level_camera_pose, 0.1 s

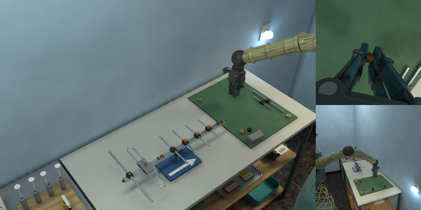R 422 1333 1598, 0 100 0, 80 0 60, 12. Base. Camera 2231, 0 67 75, 100 0 0
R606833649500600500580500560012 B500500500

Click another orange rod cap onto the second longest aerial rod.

R597830639500600500580500560000
